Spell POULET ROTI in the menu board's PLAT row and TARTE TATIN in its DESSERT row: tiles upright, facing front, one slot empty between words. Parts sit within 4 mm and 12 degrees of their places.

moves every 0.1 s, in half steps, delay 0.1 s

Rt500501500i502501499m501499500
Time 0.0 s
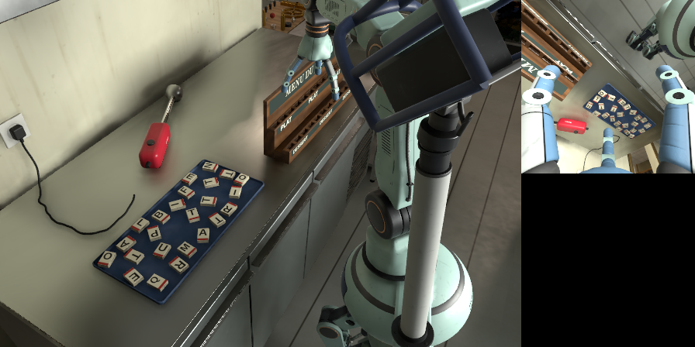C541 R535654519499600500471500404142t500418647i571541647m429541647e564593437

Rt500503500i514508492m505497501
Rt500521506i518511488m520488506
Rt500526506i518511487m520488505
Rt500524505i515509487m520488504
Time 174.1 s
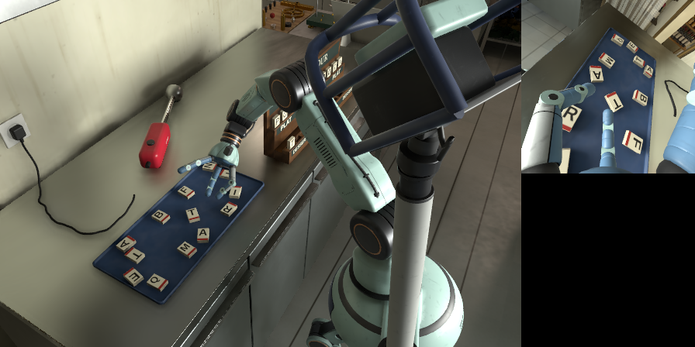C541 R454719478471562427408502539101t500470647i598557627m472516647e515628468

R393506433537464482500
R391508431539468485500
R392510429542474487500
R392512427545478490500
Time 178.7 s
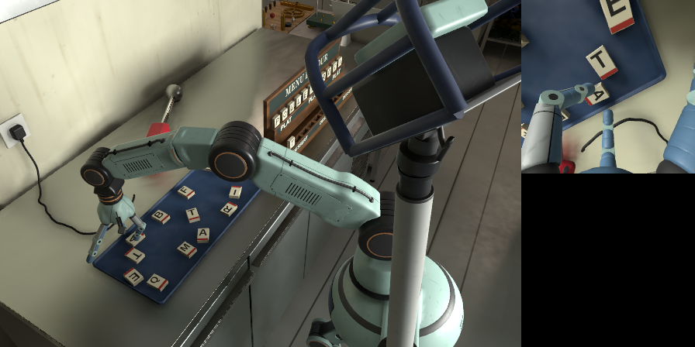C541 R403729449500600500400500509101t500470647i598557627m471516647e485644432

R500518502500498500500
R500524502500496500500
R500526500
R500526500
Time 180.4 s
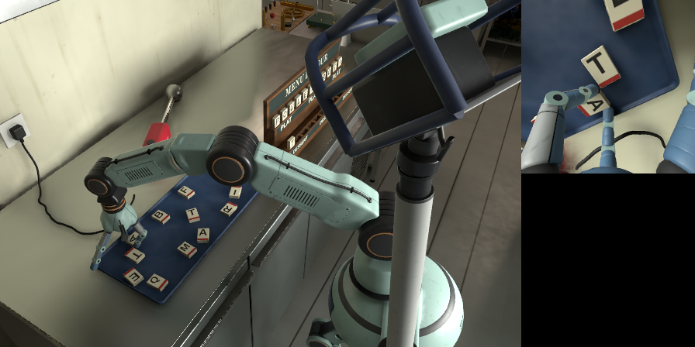C541 R403737449500600500400500507093t500475646i598557627m478514647e484647433

Rt500507497m507493497
Rt500506498m507492496
Rt500506499m507490496
hold
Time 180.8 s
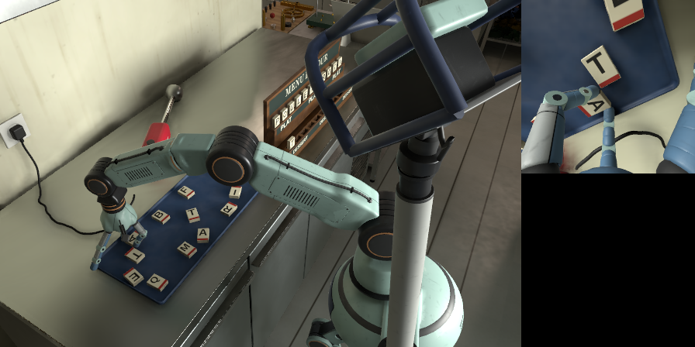C541 R403737449500600500400500507092t500476646i598557627m479514646e484647433

hold
R503488505
R508476510500502502500
R525468526492504500500
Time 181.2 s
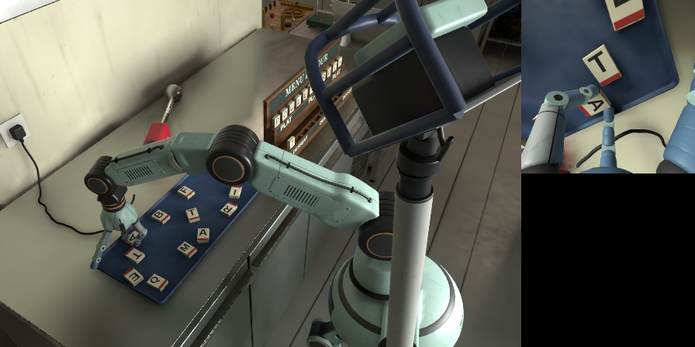C541 R404735450499600500400499508092t500476647i598557627m479513646e485645433

R545466546482508498500
R569468564467512498500
R590470573457514500500
R604472574454518501500
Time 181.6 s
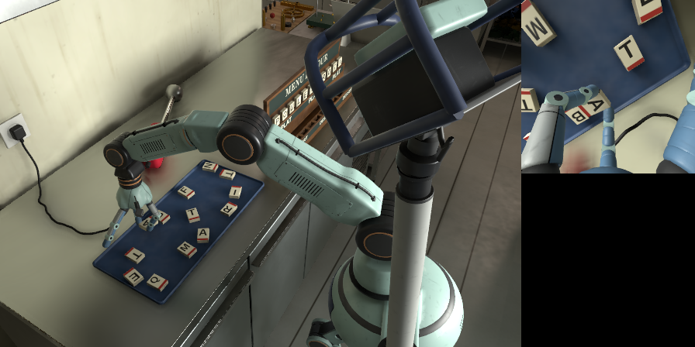C541 R418728462499598479401502515092t500475647i598557626m479513646e493636444

R608476571456522504500
R611478570460524505500
R613478570463528508500
R613480568465532510500
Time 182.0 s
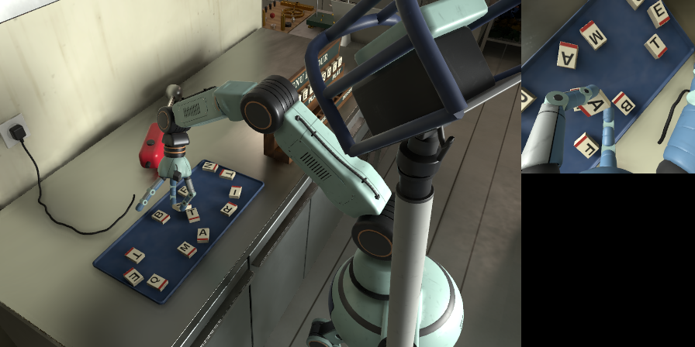C541 R441722476488587452405504532092t500475647i598557626m479513646e507627458

R612480566468534513500
R610482563472536516500
R612482564473540518500
R611484561476542521500
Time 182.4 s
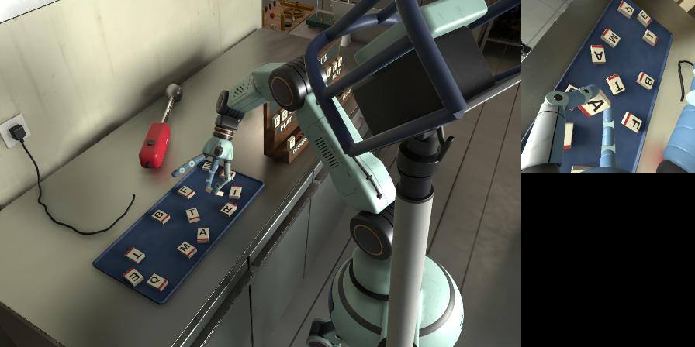C541 R464718490462572441417502556092t500475647i598557627m479513646e524621468

R609484561478546524500
R607484561482548524500
R605484560488550526500
R603484558492552527500
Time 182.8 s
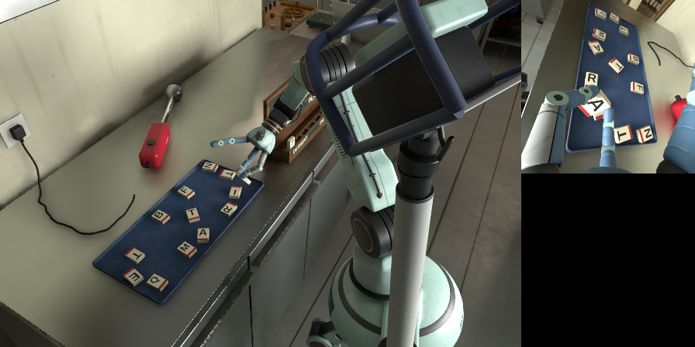C541 R487714504430554452442498582092t500475647i598557626m479513646e541618474

R605486560495554528500
R603486562500554527500
R598488563506554528500
R598488564512556528500
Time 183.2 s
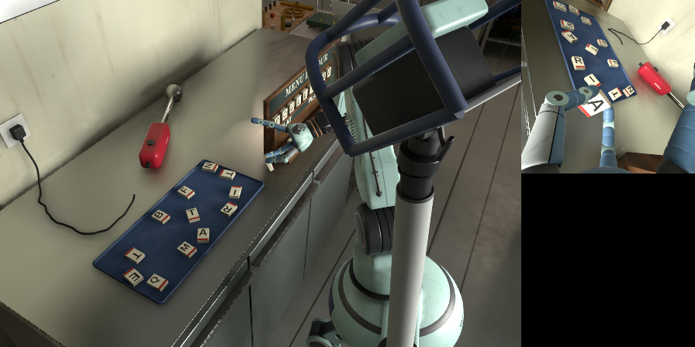C541 R508710518408536486481489598092t500475647i598557626m479513646e557617478

R597490568517556525500
R593490576522556522500
R586494580528554519500
R570500587538554515500
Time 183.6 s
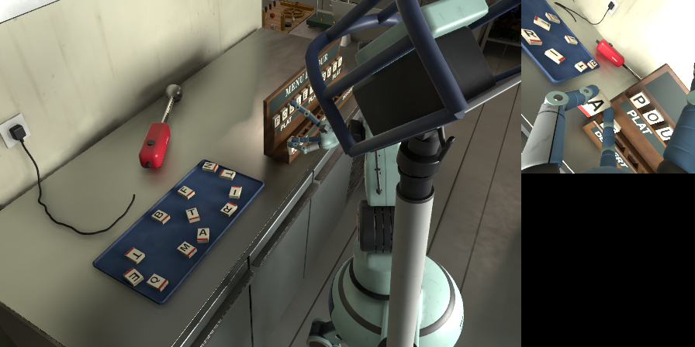C541 R527707533405520524520476595092t500475647i598557626m479513646e567618481

R551508588541552510500
R520520579536538504500
R493526564527522500500
R482524543515508499500
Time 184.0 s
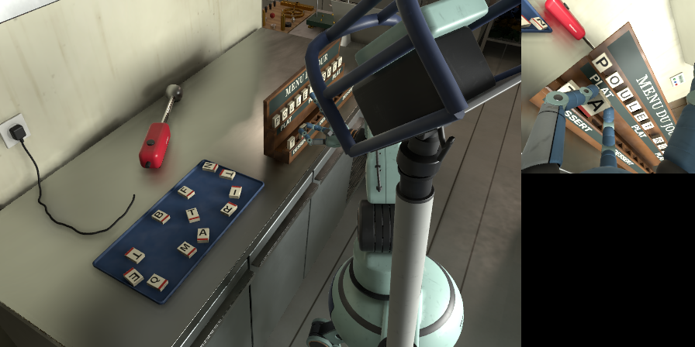C541 R536710552417503556549455575092t500475647i598557627m479513646e572626488

R480518522506500499500
R486510507
R493504502
hold
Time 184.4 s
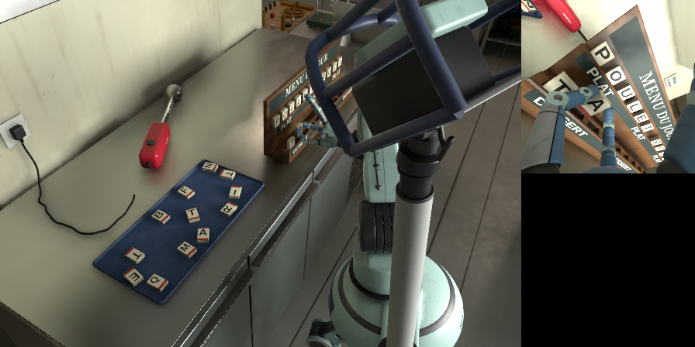C541 R533713556418501557550451572092t500475647i598557627m479513646e569632492

hold
hold
R498500500
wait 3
R500502500500496502500
R502506500501492502500
